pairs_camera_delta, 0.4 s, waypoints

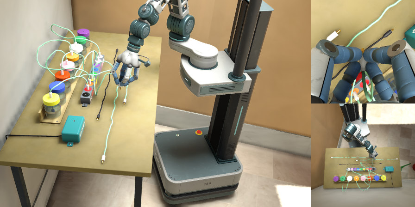R -158 -98 1614, -34 89 29, -91 -24 -33, 15, tips 0 -15 155, 14 0 153, 0 18 156, -18 0 156. Base. Camera 1049, 6 -79 -61

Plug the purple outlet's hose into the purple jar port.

position x=-19 y=-128 z=+88 rotation rx=+19.5 ry=-14.7 rz=+9.2 grip=-15 index index_x=+0 index_y=+0 index_z=+0 middle middle_x=+0 middle_y=-5 middle_z=-2 ring ring_x=+5 ring_y=+0 ring_z=-2 | base forward=+0 left=+0 turn_left=+0.0
